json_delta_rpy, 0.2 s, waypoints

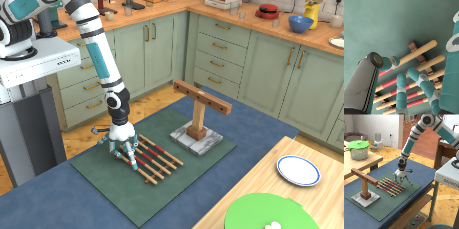R 527 140 61, 7 0 -100, 0 100 0, 22, tips 0 -19 147, 111 -36 131, 11 16 147, -11 15 146, -113 -36 129. Base. Camera 1232 -384 857, -54 62 -57, 73 68 5

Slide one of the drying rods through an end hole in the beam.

{"arm": {"position": {"x": -0.6, "y": -0.3, "z": -11.4}, "thumb": {"thumb_x": 0.0, "thumb_y": 0.4, "thumb_z": -0.1}, "index": {"index_x": 1.5, "index_y": -0.4, "index_z": -1.5}, "middle": {"middle_x": -0.5, "middle_y": -0.4, "middle_z": -0.2}, "ring": {"ring_x": -0.4, "ring_y": 0.9, "ring_z": -0.1}, "little": {"little_x": -0.3, "little_y": 0.0, "little_z": -0.3}}, "base": {"forward": 0.1, "left": 0.1, "turn_left": 0.0}}
